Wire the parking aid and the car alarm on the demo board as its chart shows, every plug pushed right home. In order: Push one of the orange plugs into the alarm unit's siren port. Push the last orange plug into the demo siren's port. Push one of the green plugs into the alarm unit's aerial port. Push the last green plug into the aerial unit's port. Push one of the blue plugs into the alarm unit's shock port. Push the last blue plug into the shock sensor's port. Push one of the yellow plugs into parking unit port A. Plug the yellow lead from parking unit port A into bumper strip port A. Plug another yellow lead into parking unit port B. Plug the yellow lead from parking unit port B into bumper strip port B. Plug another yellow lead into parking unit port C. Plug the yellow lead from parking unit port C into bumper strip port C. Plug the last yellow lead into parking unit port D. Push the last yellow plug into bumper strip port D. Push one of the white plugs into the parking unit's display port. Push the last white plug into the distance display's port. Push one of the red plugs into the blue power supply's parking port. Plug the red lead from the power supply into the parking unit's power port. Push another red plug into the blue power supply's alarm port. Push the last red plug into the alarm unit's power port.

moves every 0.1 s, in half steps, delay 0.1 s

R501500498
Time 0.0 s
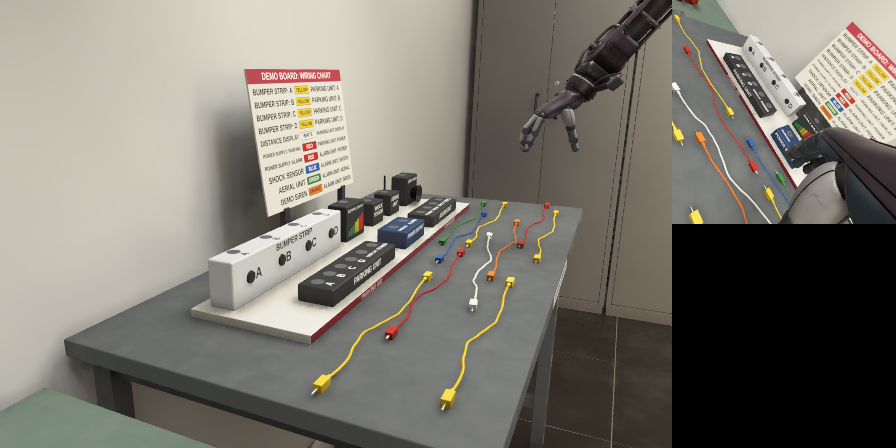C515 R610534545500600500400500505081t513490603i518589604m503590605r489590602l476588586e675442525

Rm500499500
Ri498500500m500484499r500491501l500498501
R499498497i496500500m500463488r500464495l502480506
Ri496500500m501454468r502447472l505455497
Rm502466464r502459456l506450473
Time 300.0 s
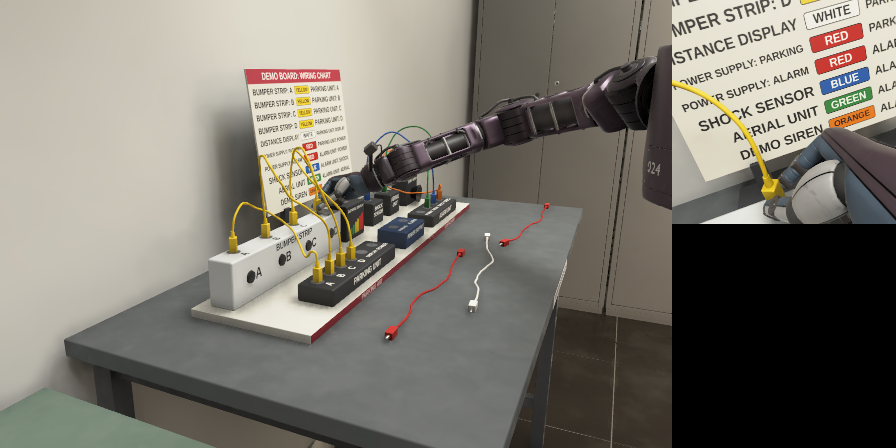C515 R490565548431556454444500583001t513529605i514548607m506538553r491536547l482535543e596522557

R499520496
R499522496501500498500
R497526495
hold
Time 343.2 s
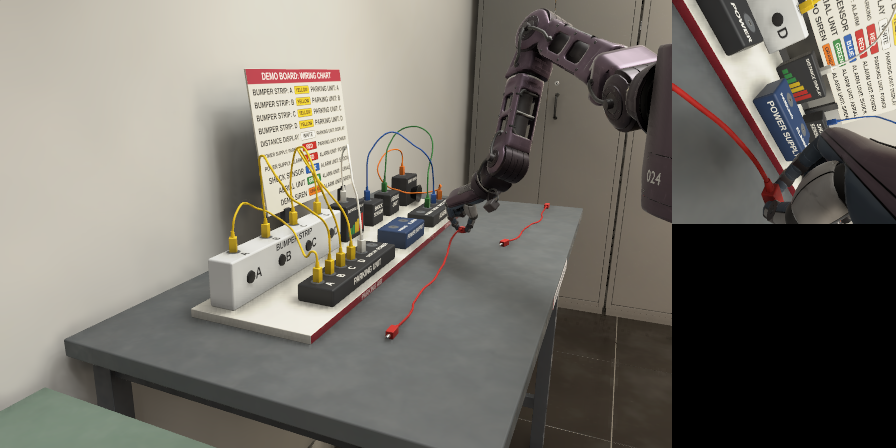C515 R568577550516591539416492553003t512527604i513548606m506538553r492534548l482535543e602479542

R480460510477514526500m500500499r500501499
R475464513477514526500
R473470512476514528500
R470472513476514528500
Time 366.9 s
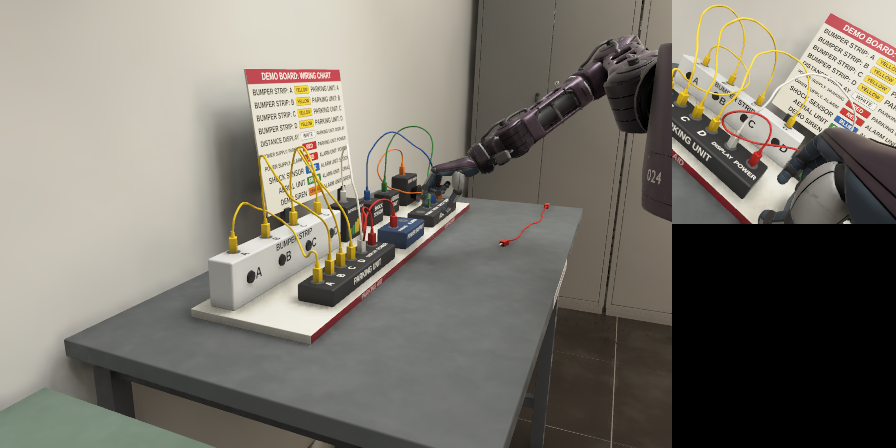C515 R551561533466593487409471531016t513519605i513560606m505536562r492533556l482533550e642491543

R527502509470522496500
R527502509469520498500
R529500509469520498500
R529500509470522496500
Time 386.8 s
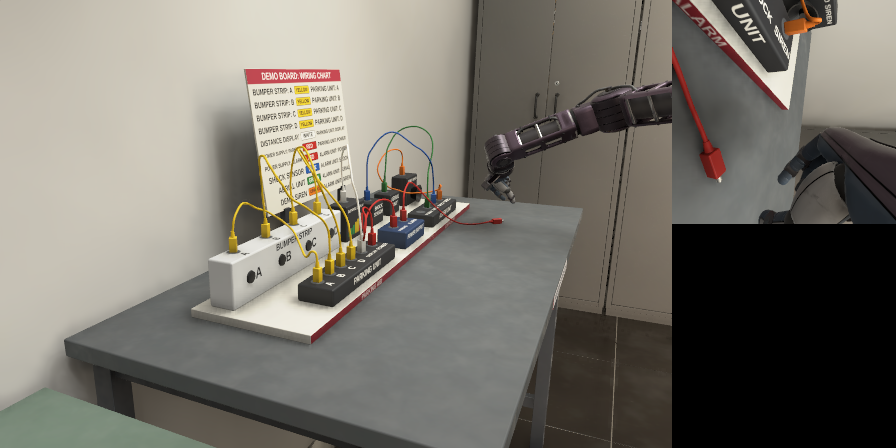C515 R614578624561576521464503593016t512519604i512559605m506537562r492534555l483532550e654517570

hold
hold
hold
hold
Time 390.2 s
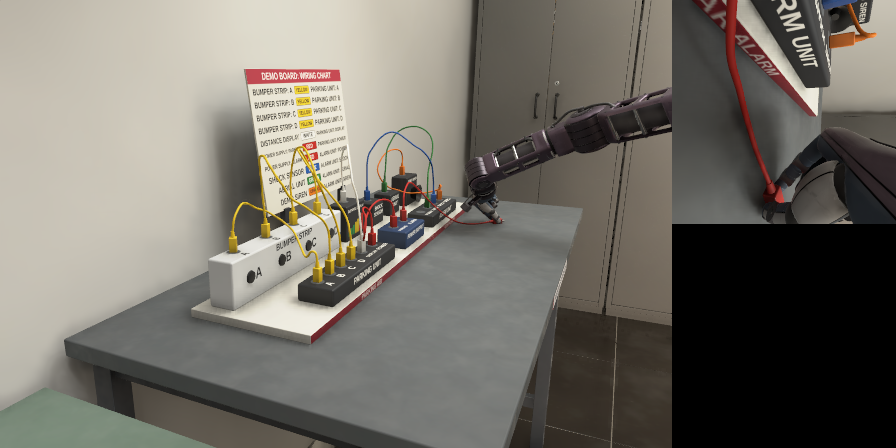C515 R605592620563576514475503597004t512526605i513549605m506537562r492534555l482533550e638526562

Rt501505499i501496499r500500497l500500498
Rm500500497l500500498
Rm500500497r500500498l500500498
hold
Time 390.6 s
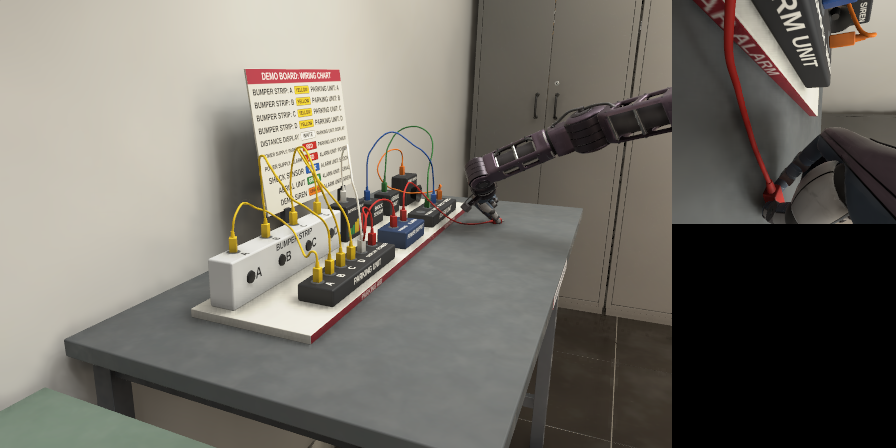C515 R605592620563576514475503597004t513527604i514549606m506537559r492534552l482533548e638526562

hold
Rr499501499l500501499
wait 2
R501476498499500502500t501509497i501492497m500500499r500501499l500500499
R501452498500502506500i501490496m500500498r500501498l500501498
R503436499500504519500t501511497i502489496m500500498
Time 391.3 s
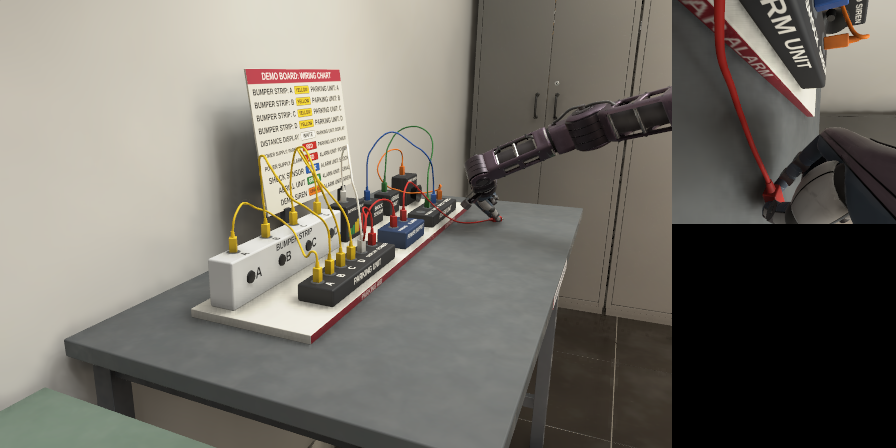C515 R605589620562577514475503597003t513527604i514548605m506537556r491535550l482534545e638525562

R503434497499506529500t501512496i502488496m500500498r500501498
R503444497498506531500t501515495i502486495m500501498l500500499
R500458494498506525500t501517494i502483493
R496466492497504522500t501514495i502486494r500501499
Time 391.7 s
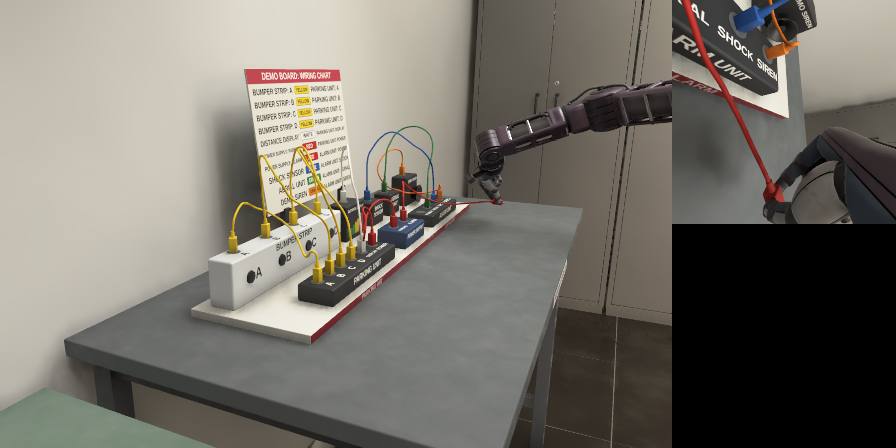C515 R605578620549586512478499598003t513528604i513548605m506537554r491536548l482535544e649516569

R494466494497502522500t501511497i502489496m500500499
R492468491497502522500
R491470489497502522500
R487472487498502525500
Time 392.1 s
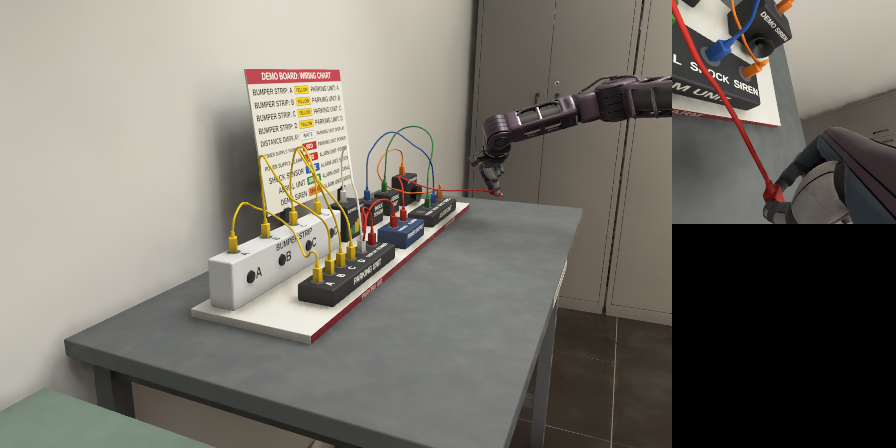C515 R603571618533594509481497598003t512527604i513548605m506538553r492537547l481535543e655511571

R485472487498502525500
R477468480497504528500
R469462473497508535500
R462462469498512537500
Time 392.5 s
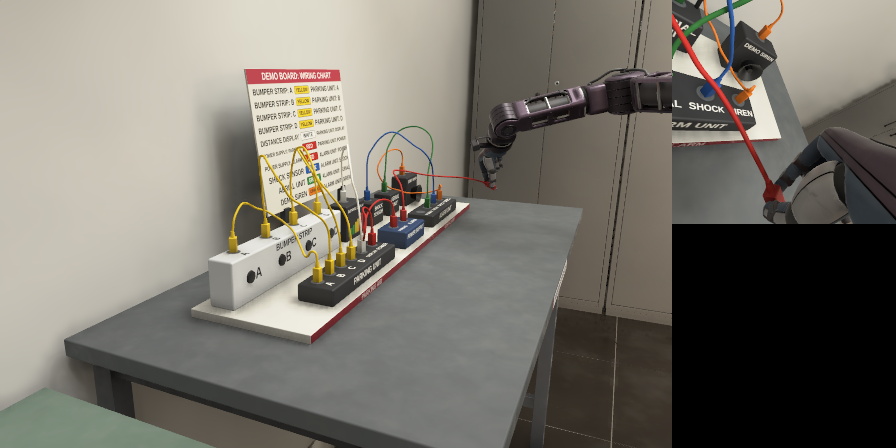C515 R598565615514599507484495599003t512527604i513548605m506538552r492537547l481535543e660507573

R458466467499512535500
R454470468500514534500
R452476472500514534500
R447480476501512534500
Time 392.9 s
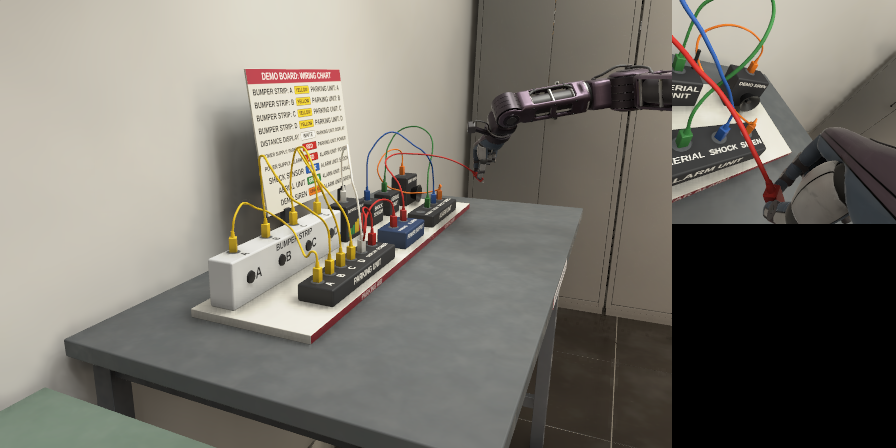C515 R588558609489599506495493600003t512527604i513548605m506538552r492537547l481535543e662505573

R443486481501512536500
R441492487500510538500
R441498493500510540500t502514495i502487495
R442504498500508540500t503516495i503485494
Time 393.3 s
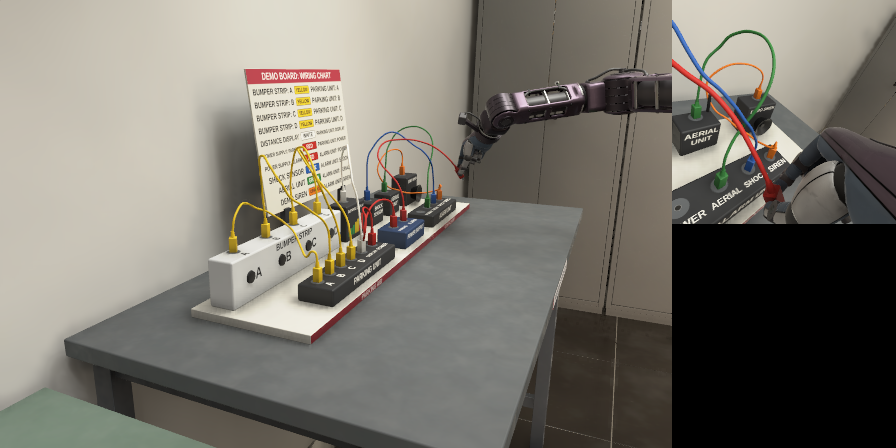C515 R576556606465593508505493600003t512527604i513548605m506538552r492537547l481535543e658507572

R442510502500510540500t503518493i503483492
R442518502500510540500t503520492i503480491
R446524503500508538500t503522491i501478489
R453536503500508540500t505522491i499477488e470522488
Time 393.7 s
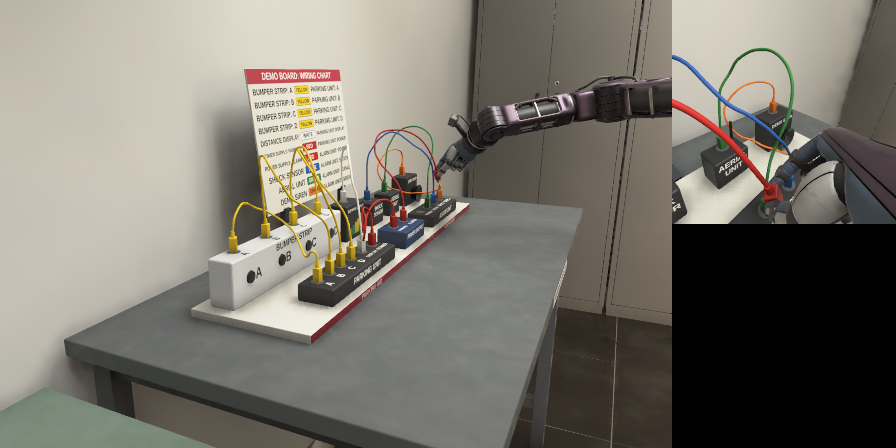C515 R563558607441580511513496599001t511529604i517548606m506538552r492537547l481535543e653511571

R463544503500510538500t507522491e471526486
R477546501501506528500i503478489
R488546498501504515500
R494530498t506519492i502481491
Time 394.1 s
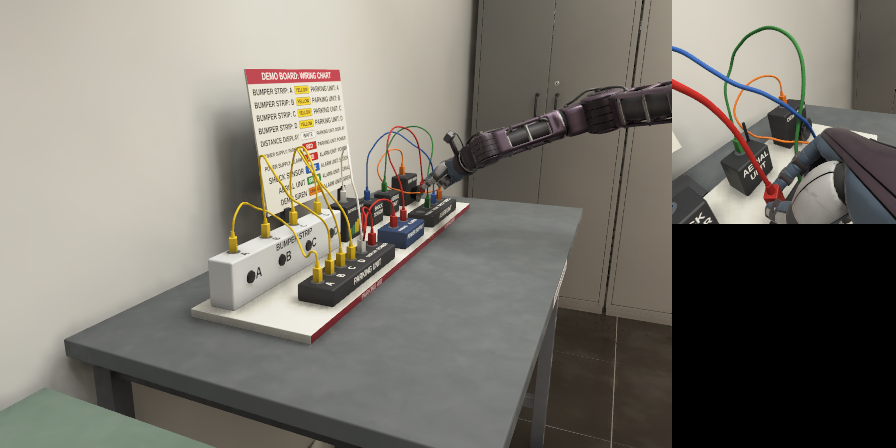C515 R555566608426565514518500598002t511528604i515548605m506538552r492537547l481535543e647517568

Rt506513496i501487495
Rt505510497i501490496
hold
Rt500511496i501490496
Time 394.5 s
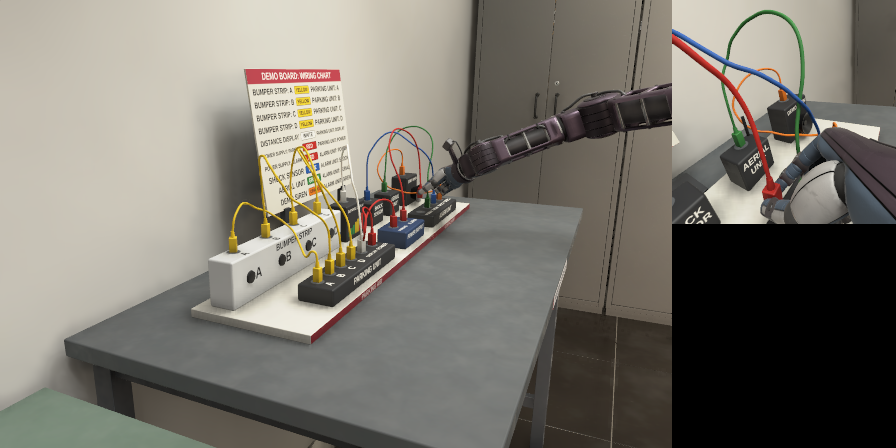C515 R554570608424563515519500598003t515528604i514548605m506538552r492537547l481535543e645519567

hold
hold
hold
hold
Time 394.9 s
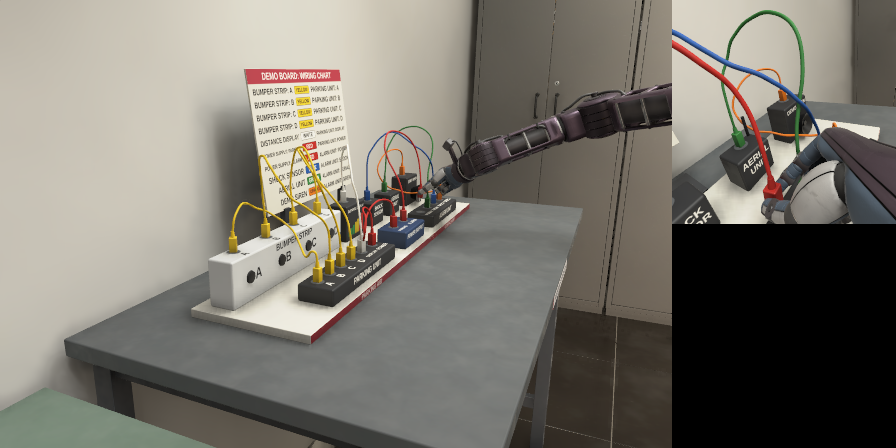C515 R554569608424563515519500598003t515528604i513549605m506538552r492537547l481535543e645519567

R501500496
R500504494503500499500
R499506489506500496500
R499506489506500496500t499510497i502489496
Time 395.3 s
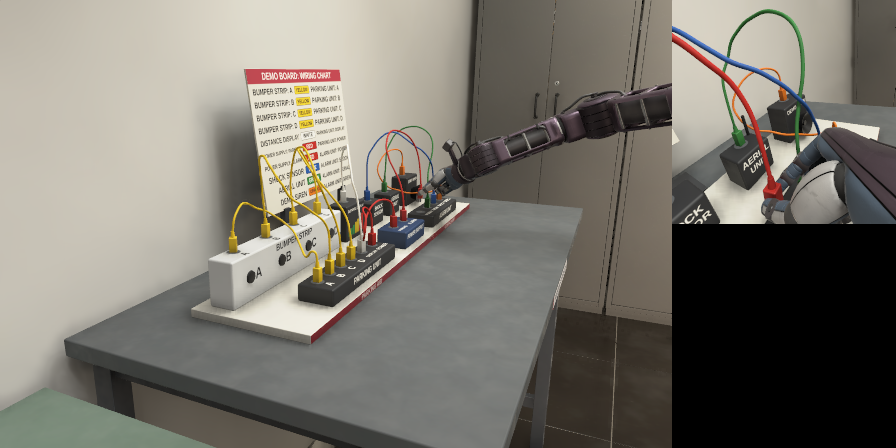C515 R554570607425564516519499598003t515528604i513549605m506538552r492537547l481535543e645519567

R499506489505500497500
R501508492505500497500
R501508492506500496500
R501506492506500496500
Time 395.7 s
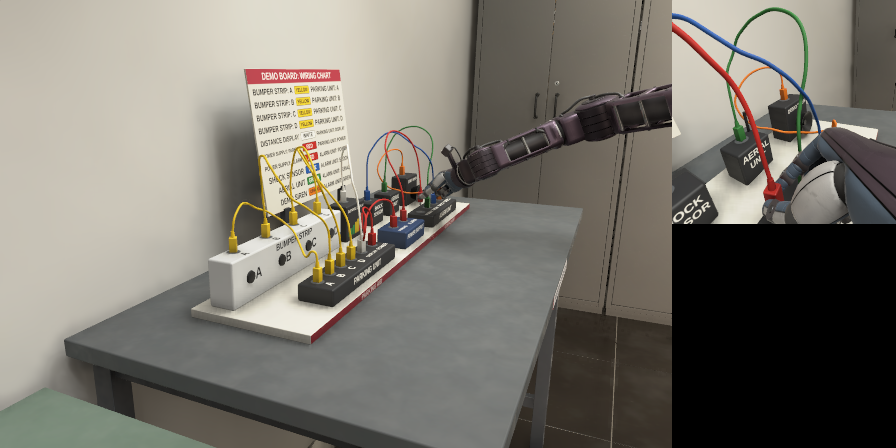C515 R554572606426565518519495598003t514528604i513549605m506538552r492537547l481535543e644521566

R501506492505500497500
R502510494
R501512496
R501510498
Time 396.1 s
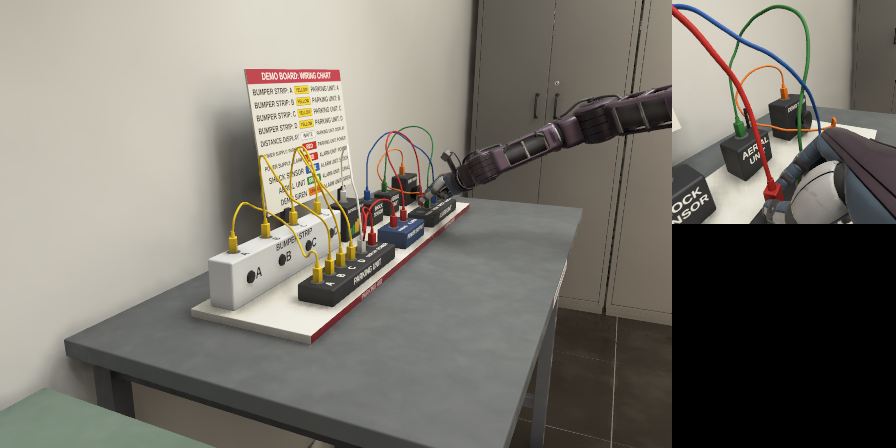C515 R554574605428566520519492598003t513528604i513549605m506538552r492537547l481535543e643522566

R501508498
R501508498
R501508498
R503508499
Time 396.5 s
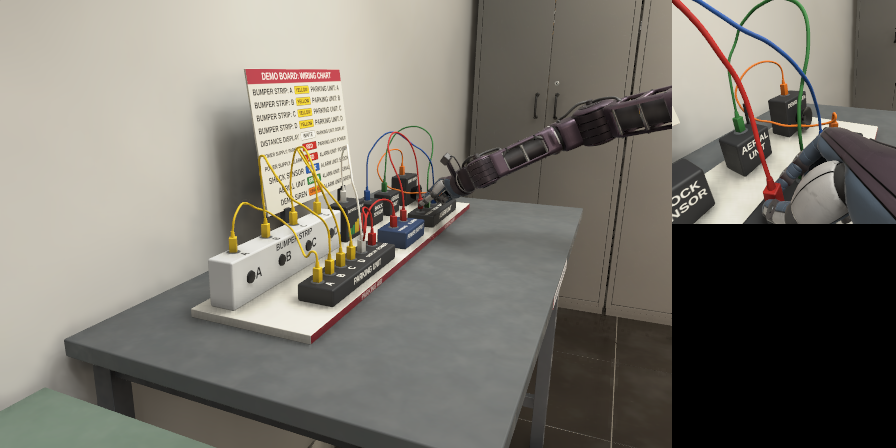C515 R554576605427566520519492598003t514528604i513549605m506538552r492537547l481535543e643523565

Rt500511497i502487496
R501498498t500515495i503484494
Rt499516495i503483493
hold
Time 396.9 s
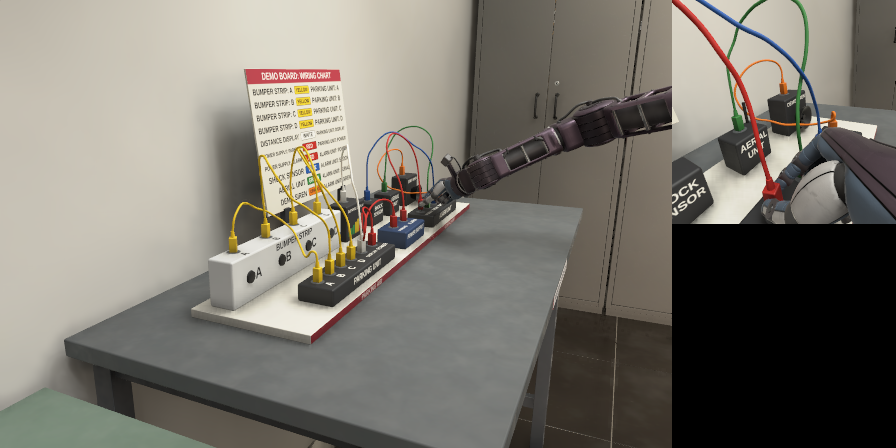C515 R554576605427566520519492598003t514528604i515548606m506538552r492537547l481535543e642523565

Rt500516494
hold
hold
Rt501518494i500482492
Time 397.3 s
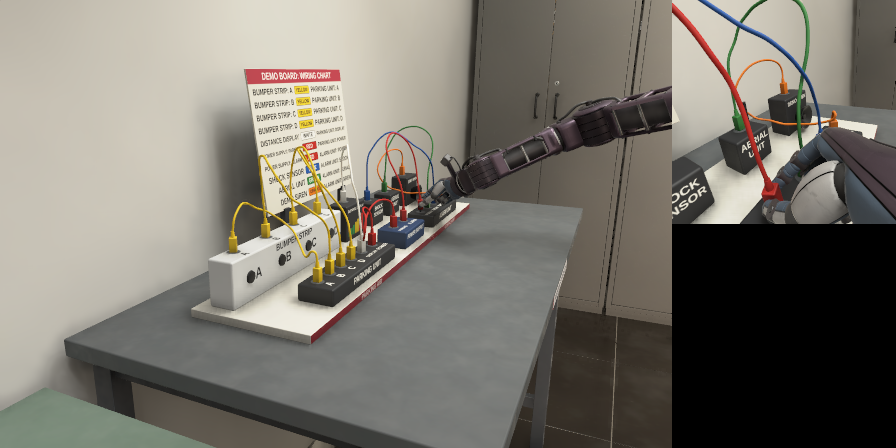C515 R554576605428566520519492598002t514528604i517548606m506538552r492537547l481535543e642523565

Rt502521492i501479490
R502500501t503529486i503472483m500500501
R502502501t502523490i503477488
R503506499t501517494i503483493m499500500
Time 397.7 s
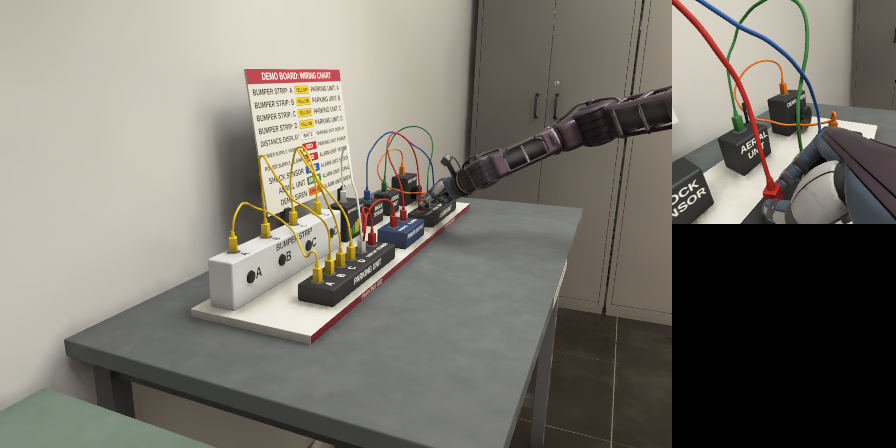C515 R554576605427566520519492598002t514528604i514547605m506538553r492537547l481535543e642523565

R501508496t501521492i504480490
R499510496t501525489i505476487
R497510495t502528486i506472484
R497512495t502531484i507469481
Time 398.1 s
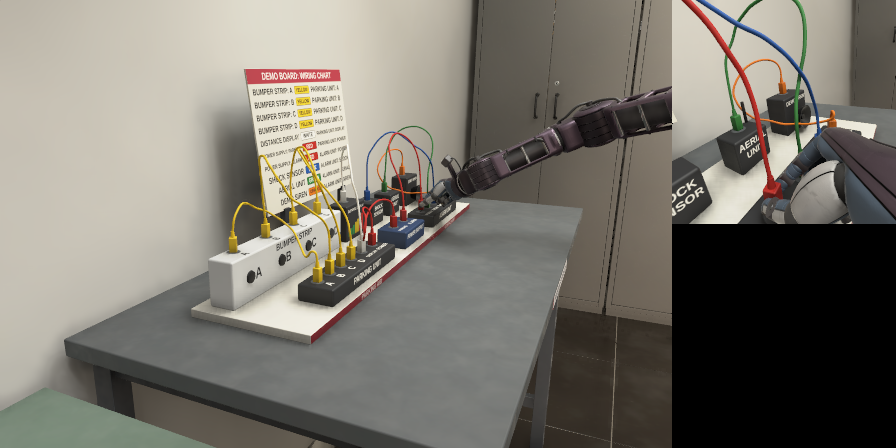C515 R555577605427566520520492598002t515528604i513548605m505538553r492537547l481535543e642524565

R497514495t502534481i508467478
R497516495t502535480i508465476
R497518495
R497520495
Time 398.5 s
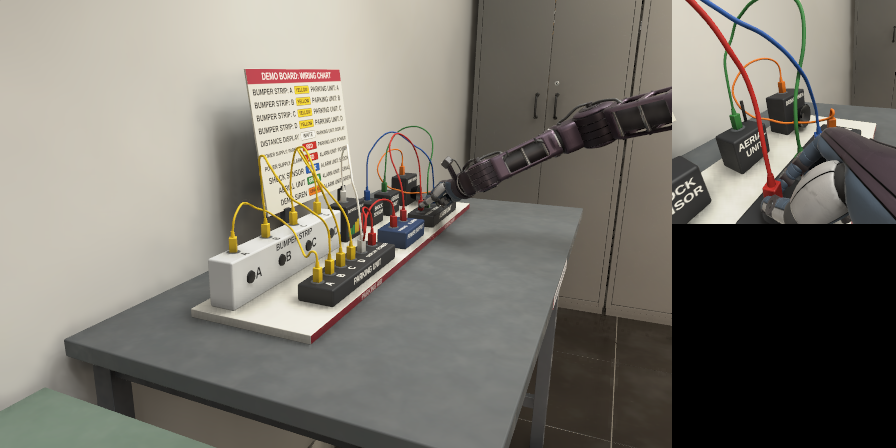C515 R555578605427565520520491598001t516529604i514548605m505538553r492537547l481535543e642524564

R497518497
R497516497t500534481
hold
hold
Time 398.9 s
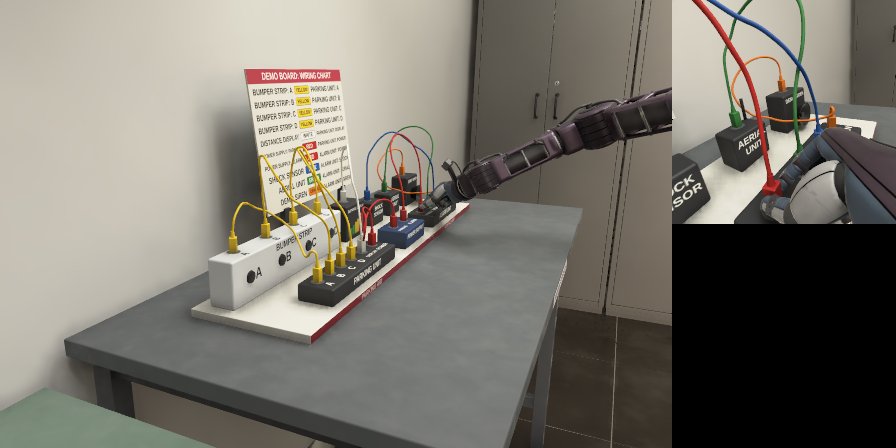C515 R555579605427565520520491598001t516529604i514548605m505538553r492537547l481535543e642525564

R496516494
R496518494
hold
R496520494
hold
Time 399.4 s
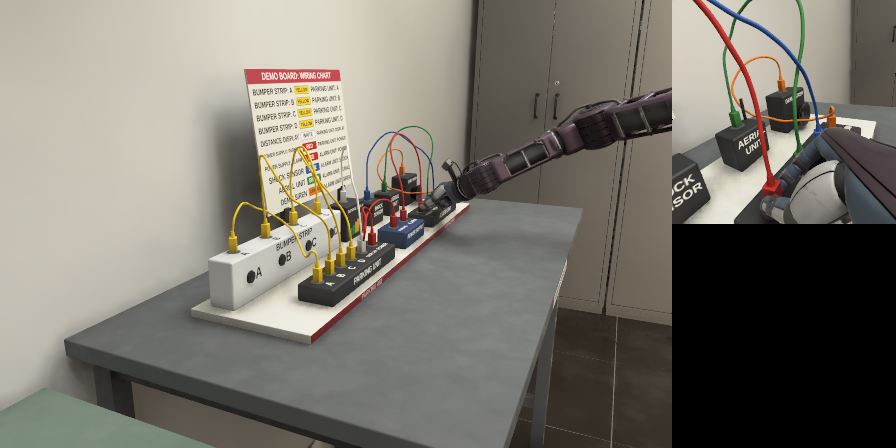C515 R555579605427565521520491598001t516529604i514548605m505538553r492537547l481535543e642525564

Rt502534480
hold
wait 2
R498506499t499519493i503480491
R500496500500500500500t499500500i500499500
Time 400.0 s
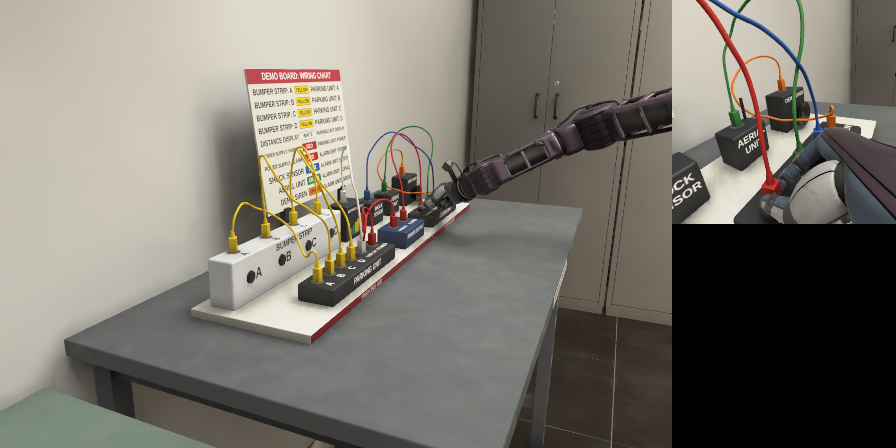C515 R555579605427565521520491598001t518530603i514548605m505538553r492537547l481535543e642525564

R500496500t500498500i500502500
R500498500t500497500i499504500
Rt499493500i499511500m500500502r500500501l500500501
R503494497t497492500m500497504r500498505l500499503
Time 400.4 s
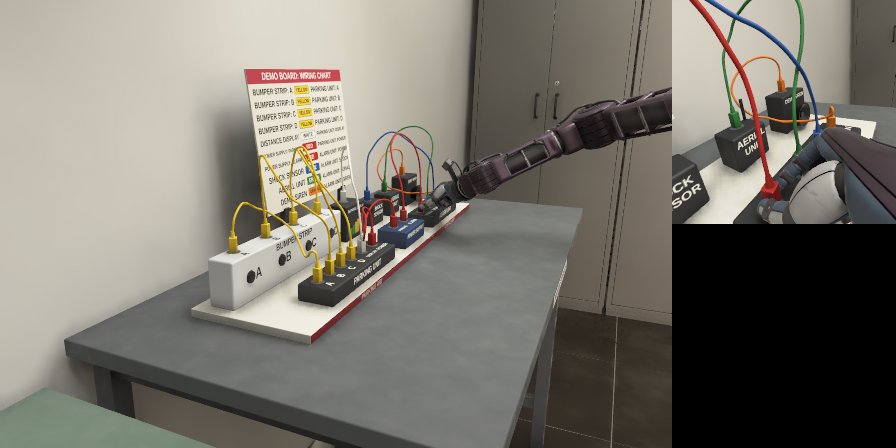C515 R555579605427565521520491598006t518525604i514550605m505538553r492537547l481535543e643524565

R513480492t496494500i499506500m500500504r500499503l500499502
R527460490t497499500m500499506r500498505l501499504
R538432487t498501500m500500505r500499504
R543412485497500501500m500500504r500499504l500500502
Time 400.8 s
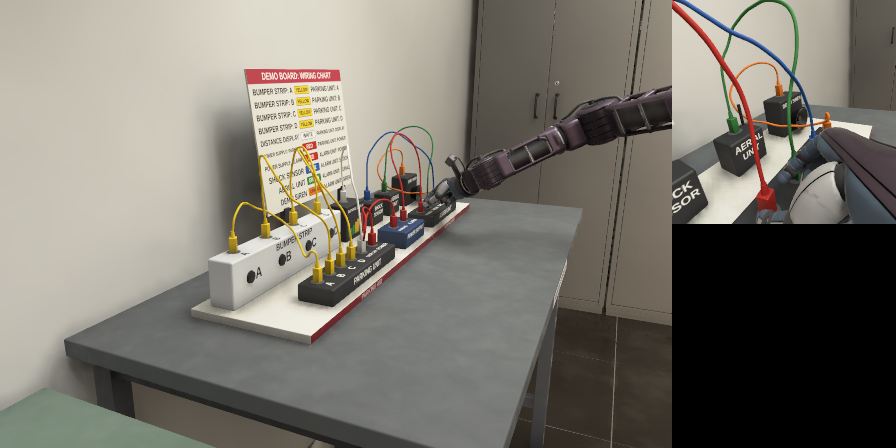C515 R557576605427565521520491598017t514518604i513559606m505537557r492535551l481534546e646521567

R556408478496500501500l500500501
R567412469494500500500m500501502l500500501
R578420462493498502500l501499502
R583426458493498502500m500500501l501500501
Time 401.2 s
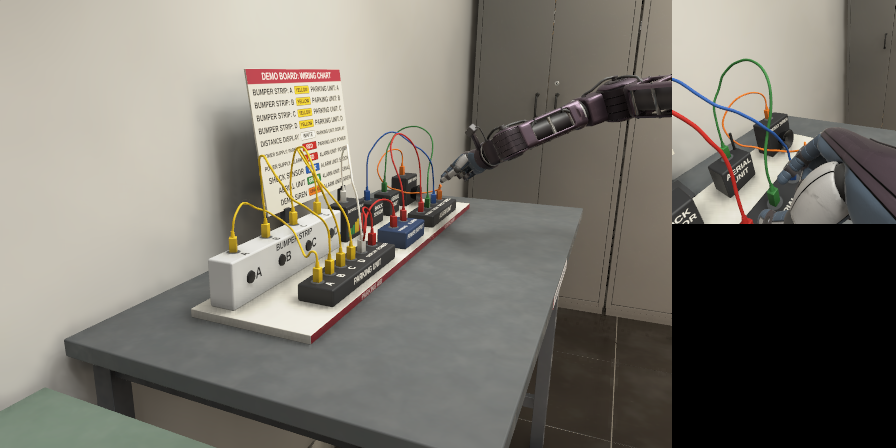C515 R569557600427565519520494598016t513519604i513559606m505536562r492534555l482533549e659509572

R581436459494500500500
R571444462494500500500e570454498
R556456470
R543468478496500501500
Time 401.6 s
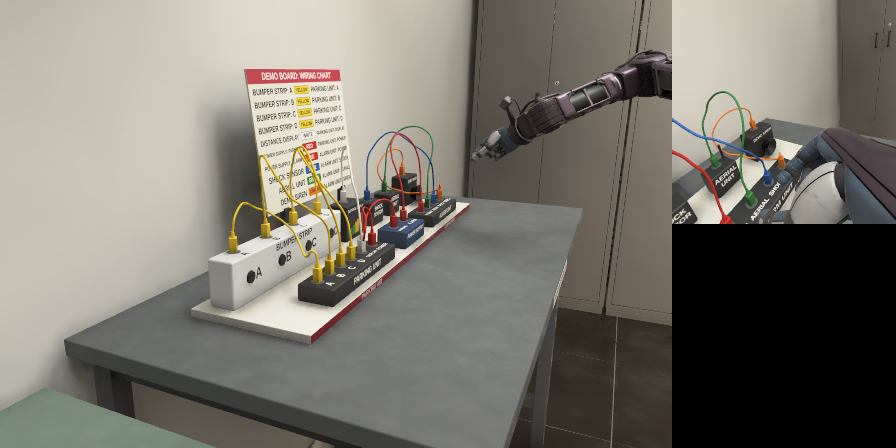C515 R585544592426565516520498598016t513519604i513559606m505536562r492534555l482533550e675496573

R523484487
hold
hold
hold
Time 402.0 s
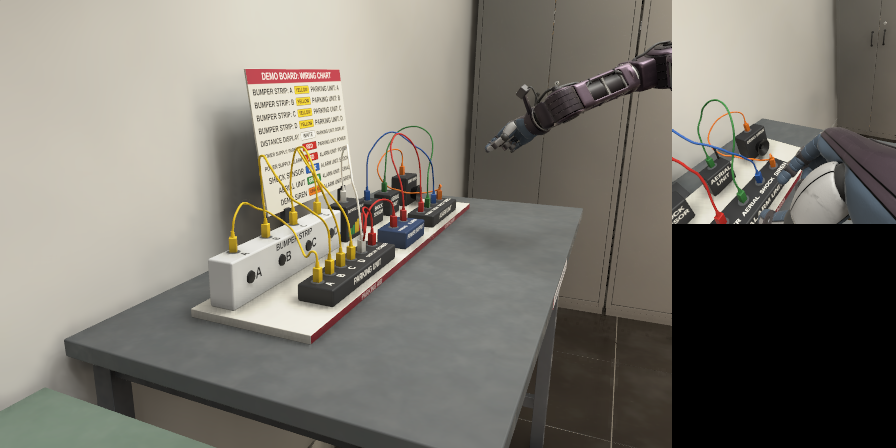C515 R591539590426565515520500598016t513519604i513559606m505536562r492534555l482533550e681493573

R499498497
hold
hold
hold
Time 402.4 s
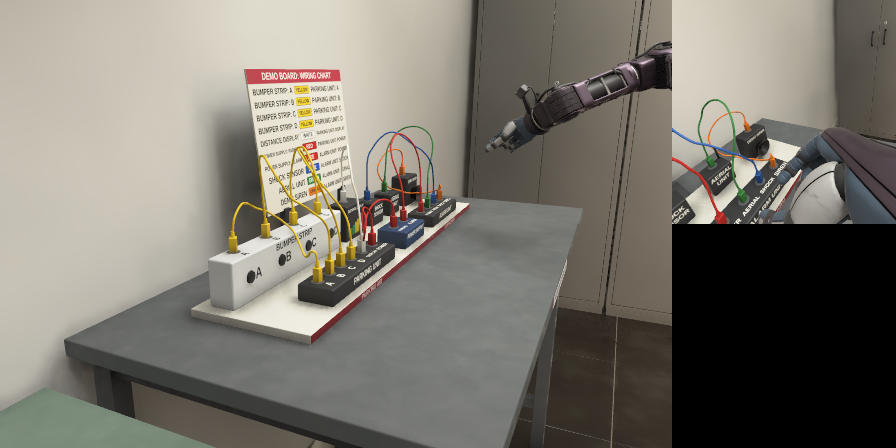C515 R591539590426565515520500598016t513519604i513559606m505536562r492534555l482533550e681493573

hold
hold
hold
hold
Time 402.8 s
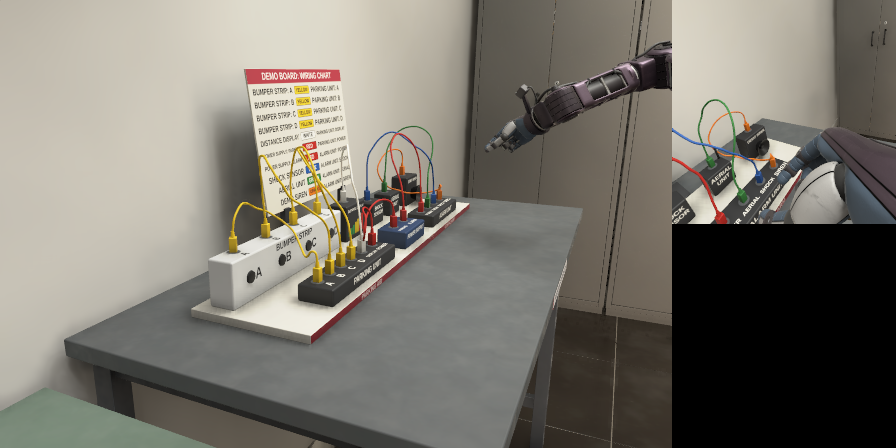C515 R590539590426565515520500598016t513519604i513559606m505536562r492534555l482533550e681493573

hold
hold
hold
hold
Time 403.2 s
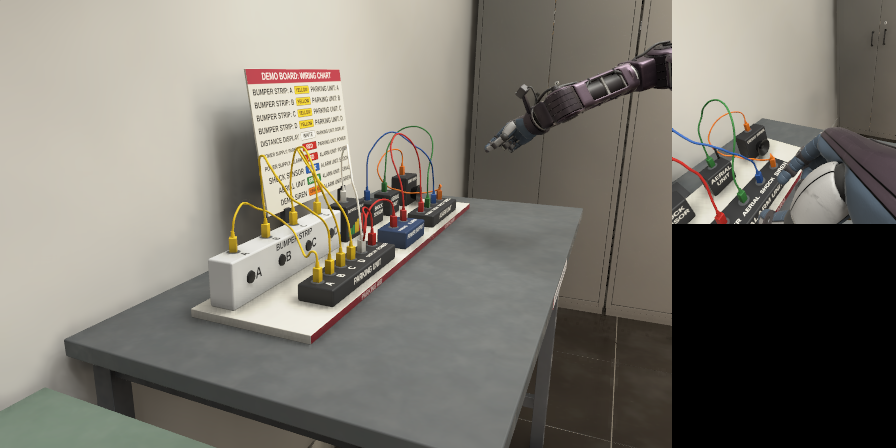C515 R591539590426565515520500598016t513519604i513559606m505536562r492534555l482533550e681493573

done
